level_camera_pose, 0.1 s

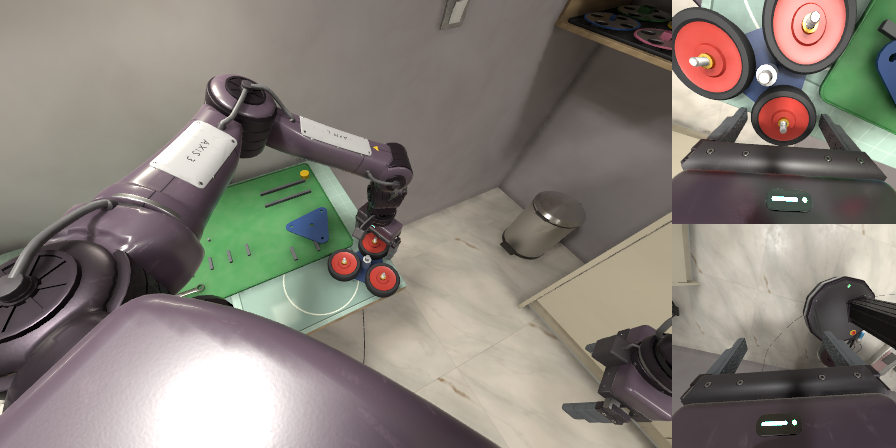R 406 499 49, -1 100 0, -70 0 -71, 110. L 106 640 396, 0 100 0, -70 0 71, 104. Base. Head 30 54. Camera 1471, 0 81 58, 100 0 0
R601625262499600500430500429110 L527660349500600500430500571104 B500500500 E500500

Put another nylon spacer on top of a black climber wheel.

L526651349500600500430500571104
